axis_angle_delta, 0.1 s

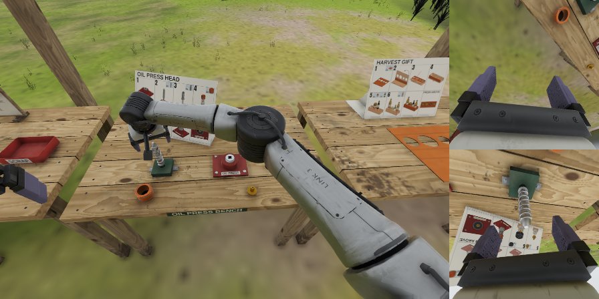R 739 -129 968, 32 -7 -95, 21 98 0, 94. L 552 160 1127, 7 -8 -99, -7 -99 8, 94. Base. Head -38 47. Camera 223 -49 1408, 54 -42 -73, -62 -79 0

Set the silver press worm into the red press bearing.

right position: 1.0 -0.1 -3.0; rotation: 0.00 -0.70 0.72 0.1; gripper: 6.1
left position: 0.0 0.0 0.0
base: 0.0 0.0 0.0
